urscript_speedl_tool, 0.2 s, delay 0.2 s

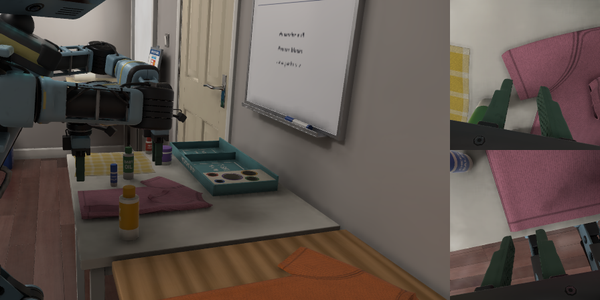R -384 406 1113, -2 100 0, 37 0 -93, 28. L -190 393 1262, 1 100 0, 36 -1 -93, 32. Base. Camera 1248, 2 26 96, 100 -7 0

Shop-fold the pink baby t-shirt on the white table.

speedl(in_tool([0.007, 0.000, 0.038, 0.00, 0.00, 0.00]), a=5) # right
rq_move(191) # right
speedl(in_tool([-0.003, 0.000, 0.051, 0.00, 0.00, 0.00]), a=5) # left
rq_move(182) # left
set_base([0.000, 0.000, 0.00])
